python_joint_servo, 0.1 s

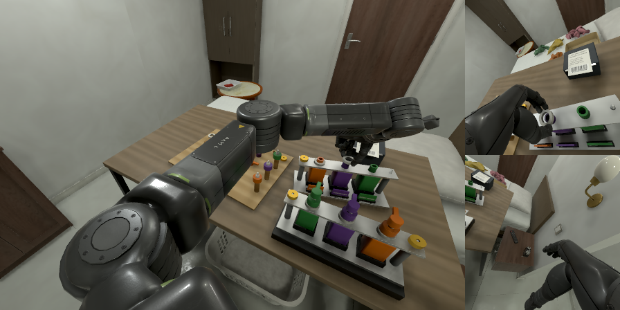R joints 14 119 15 121 107 -67 38, 365 -336 1190, 0 0 -100, 100 0 0, 96, tips 15 -12 123, 21 106 124, 4 106 125, -13 107 122, -28 104 102. L joints 93 26 -88 66 52 -96 95, 640 245 995, 1 0 -100, -54 -84 -1, 28, tips 15 -22 124, 24 -66 126, 6 -66 125, -10 -42 60, -21 -40 55. Torso joints 295. Base. Head 54 37. Camera 62 69 1398, 44 65 -62, 81 -59 -3
right.servo_j([0.251, 2.073, 0.268, 2.120, 1.873, -1.166, 0.664])
right.gripper.move(0.096)
right.move_thumb(0.015, -0.012, 0.123)
right.move_index(0.021, 0.106, 0.124)
right.move_middle(0.004, 0.106, 0.125)
right.move_ring(-0.013, 0.107, 0.122)
right.move_little(-0.028, 0.104, 0.102)
left.servo_j([1.620, 0.447, -1.539, 1.152, 0.913, -1.677, 1.656])
left.gripper.move(0.028)
left.move_thumb(0.015, -0.022, 0.124)
left.move_index(0.024, -0.066, 0.126)
left.move_middle(0.006, -0.066, 0.125)
left.move_ring(-0.010, -0.042, 0.060)
left.move_little(-0.021, -0.040, 0.055)
torso.move(0.295)
base.move(0.000, 0.000, 0.000)
head.move(0.942, 0.647)

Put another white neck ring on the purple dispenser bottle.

left.servo_j([1.620, 0.455, -1.538, 1.166, 0.913, -1.681, 1.660])
left.gripper.move(0.013)
left.move_thumb(0.015, -0.028, 0.123)
left.move_index(0.023, -0.063, 0.125)
left.move_middle(0.006, -0.063, 0.124)
left.move_little(-0.021, -0.040, 0.054)
